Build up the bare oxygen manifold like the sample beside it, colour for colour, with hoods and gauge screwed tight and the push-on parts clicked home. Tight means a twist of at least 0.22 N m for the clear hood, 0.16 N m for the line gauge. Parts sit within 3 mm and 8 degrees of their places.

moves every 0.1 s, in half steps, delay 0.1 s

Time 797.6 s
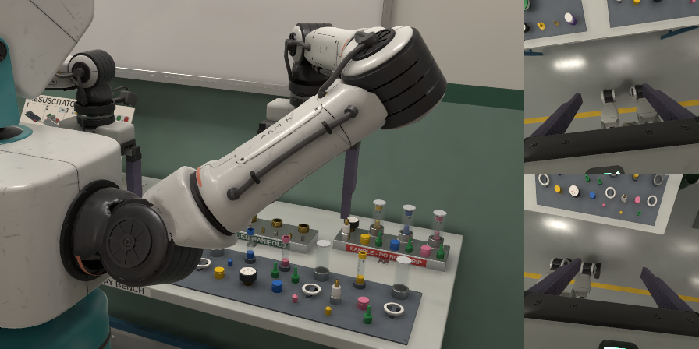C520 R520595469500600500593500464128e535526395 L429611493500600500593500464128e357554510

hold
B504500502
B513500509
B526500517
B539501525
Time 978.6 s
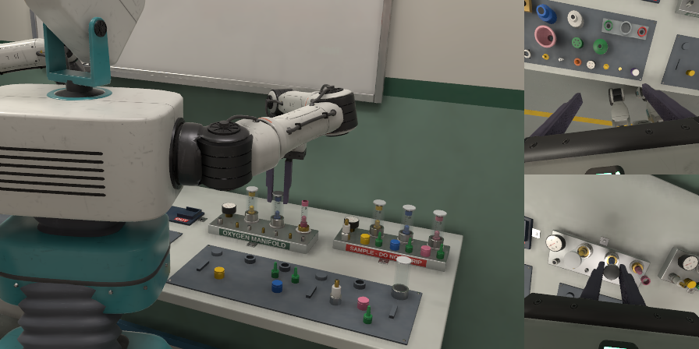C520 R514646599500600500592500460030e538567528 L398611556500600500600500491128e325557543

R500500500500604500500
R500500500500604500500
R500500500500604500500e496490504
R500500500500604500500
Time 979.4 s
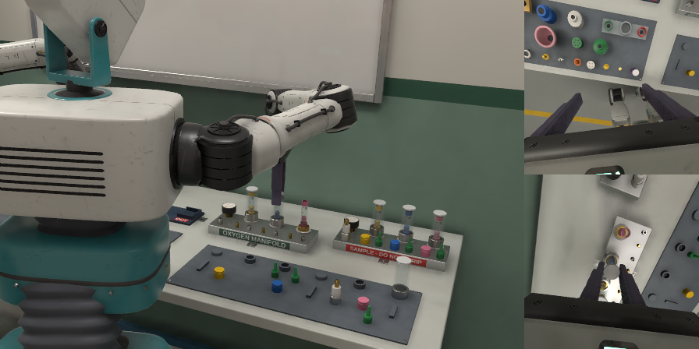C520 R513646599500600500470500405031e537565529 L398611556500600500600500491128e325557543

R504500498501564502500
R500500500501524502500
hold
hold
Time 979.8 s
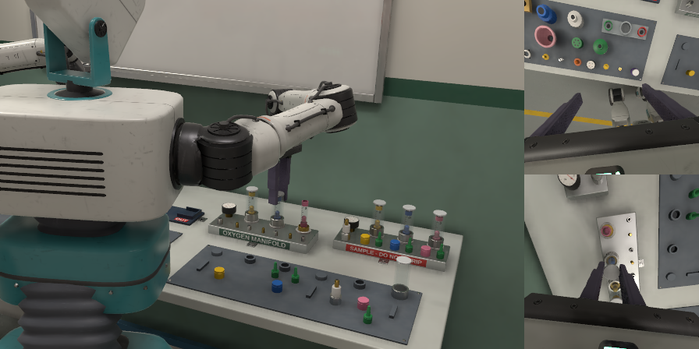C520 R514646599500600500438500422030e537565529 L398611556500600500600500491128e325557543

R500500500500532500500e498494501
R500500500500558500500
R501500497498568501500
R501500497500566500500
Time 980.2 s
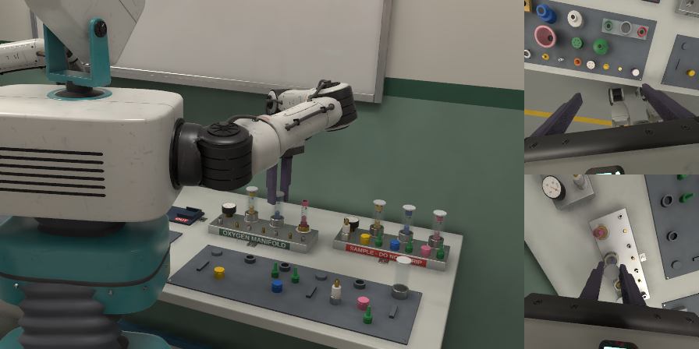C520 R514646599500600500419500441032e537564529 L398611556500600500600500491128e325557543

R500500500500542500504
hold
hold
hold
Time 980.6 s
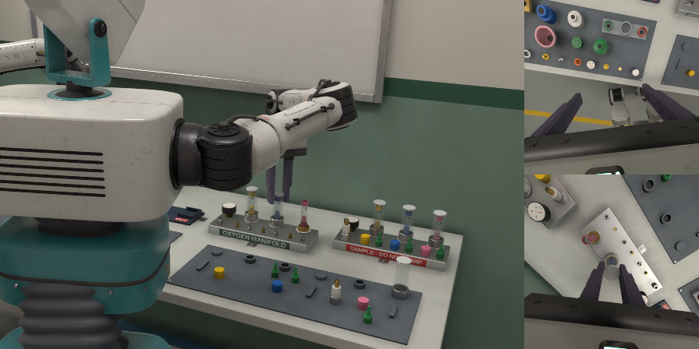C520 R514646599500600500408500462030e537564529 L398611556500600500600500491128e326557543

R498500501500502500504
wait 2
R498500501500530500500
R498500501500558500500
R500500500498568501500e495490503
R500500496498564501500
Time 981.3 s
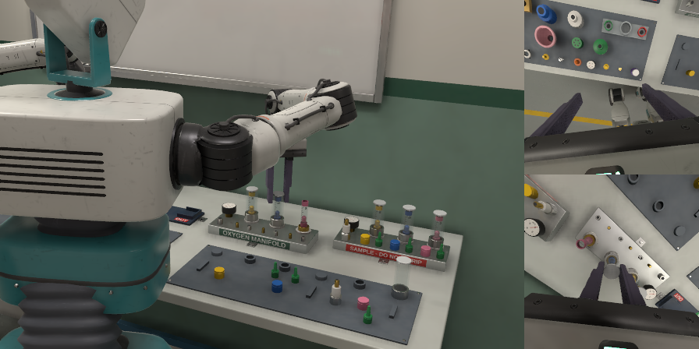C520 R514646600500600500400500493031e536563529 L398611556500600500600500491128e325557543

R500500496500542500500
R499500498500516500504
hold
hold
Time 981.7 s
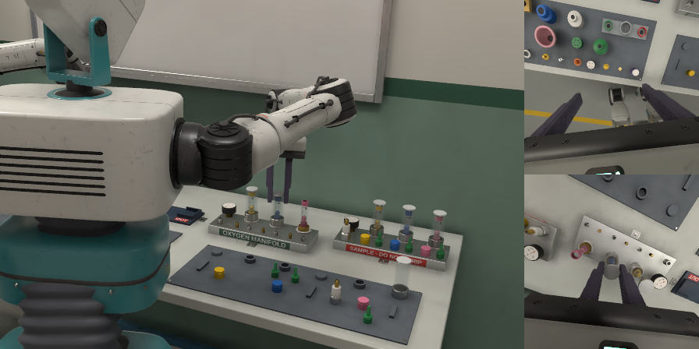C520 R514646599500600500401500511030e536563529 L398611556500600500600500491128e325557543

R499502498498502501504
hold
hold
R499502498500528500500
R499502498500556500500
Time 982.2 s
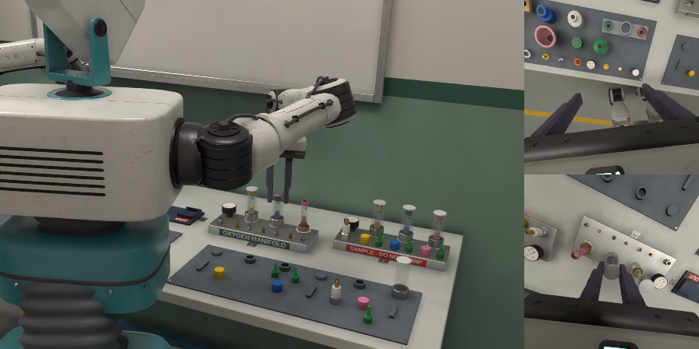C520 R514646599500600500401500514031e536563529 L398611556500600500600500491128e325557543

R500502500500568500500
R501502502500566500500
R501500502500542500500
hold
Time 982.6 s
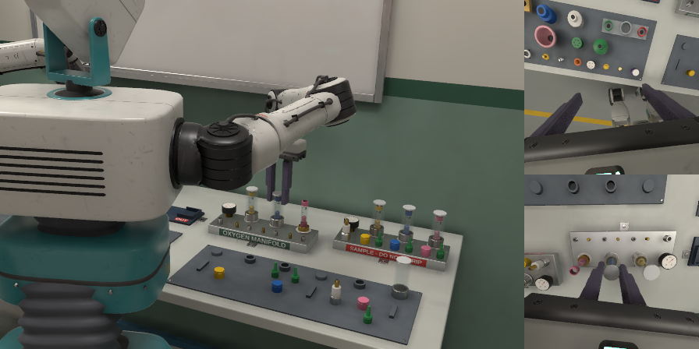C520 R514646599500600500417500555031e536562529 L398611556500600500600500491128e325557543

hold
R500500500500502500510
hold
hold
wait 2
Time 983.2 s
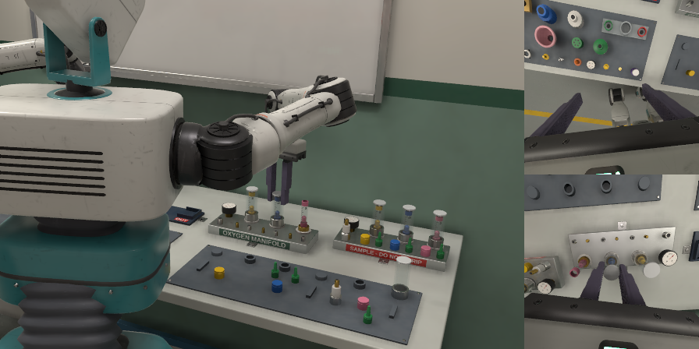C520 R514646599500600500418500557039e536562529 L398611556500600500600500491128e325557543

hold
hold
hold
R500500500500466500500
R500500500500430500500
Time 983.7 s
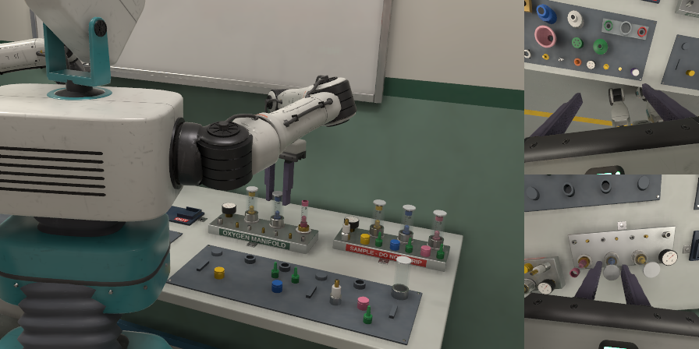C520 R514646599500600500416500555041e536562529 L398611556500600500600500491128e325557543

R500502500500418500500
R500500500500418500500
R500500500500418500500
R500500500500416500500
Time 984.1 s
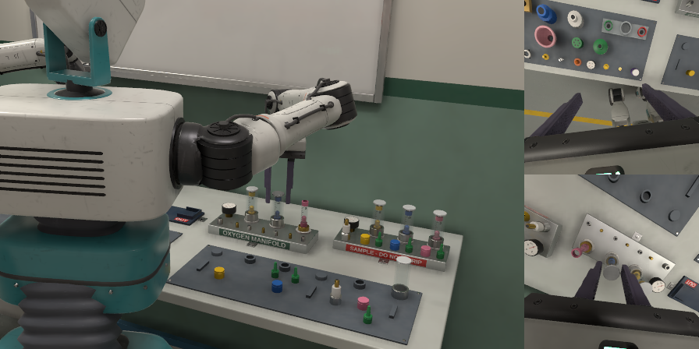C520 R514646599500600500400500496041e536564529 L398611556500600500600500491128e325557543

R500500500500416500500e500500500
R500496500500422500500
R500474500500448500500
R503452496500476500511
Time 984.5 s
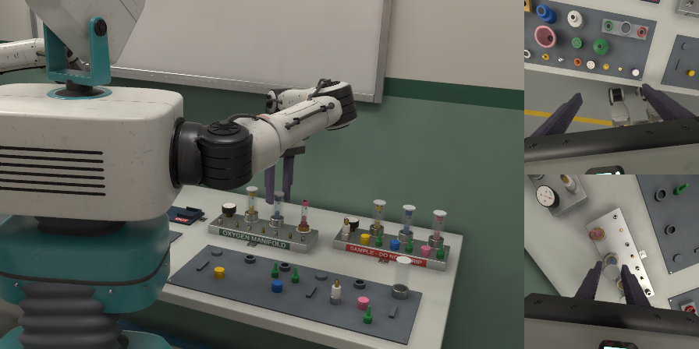C520 R514644599500600500421500439041e537563529 L398611556500600500600500491128e325557543

R510446488500482500500
R522456476500476500500
R536474460498470501500
R547490446498468501500
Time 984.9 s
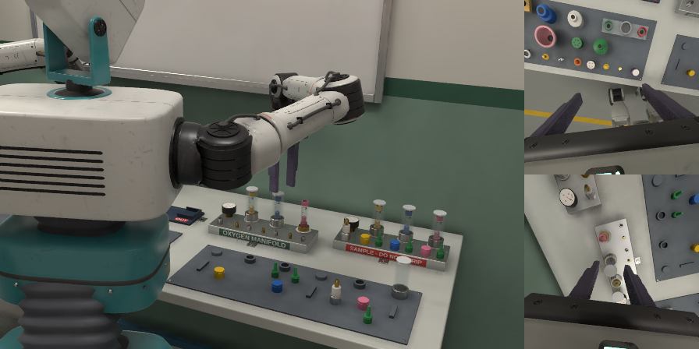C520 R518634594500600500433500425052e542560523 L398611556500600500600500491128e325557543

R551500441500466500500
R553502440500464500500
R553502440498466501500
R554502442498466501500
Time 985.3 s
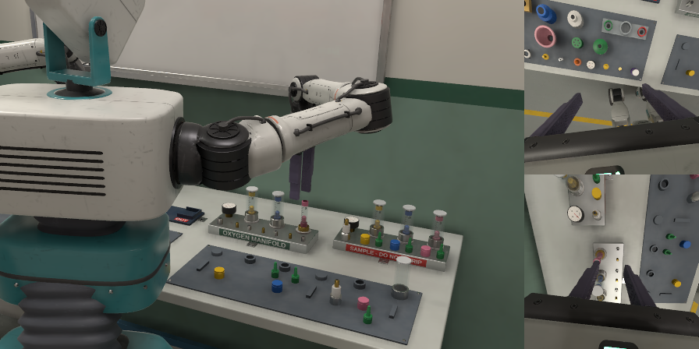C520 R529634582500600501453500412052e551560512 L398611556500600500600500491128e325557543

R553504440500464500500
R551504441499464498500
R551502441499466498500
R553502440498466501500
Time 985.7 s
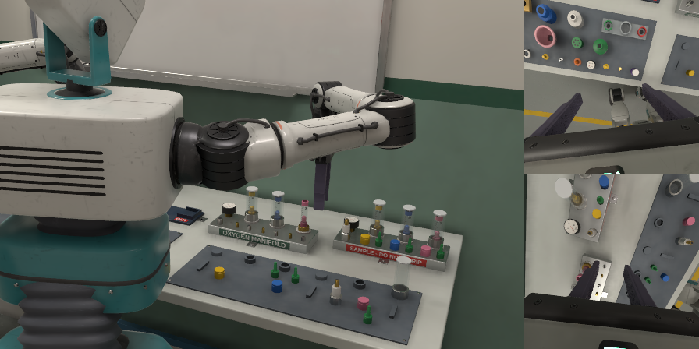C520 R540635569500600501478501402052e559563498 L398611556500600500600500491128e325557543

R553504440498466501500
R551504441499466498500
R553502440499464498500
R553502440498464501500
